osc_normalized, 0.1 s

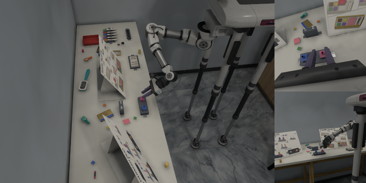R 673 243 88, 77 4 -63, 5 -100 0, 29. Base. Camera 834 1293 1271, -7 -67 -74, -100 10 1

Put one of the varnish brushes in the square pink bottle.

[0.142, 0.036, 0.031, 0.000, 0.007, 0.010, 0.48, 0.000, 0.000, 0.000]
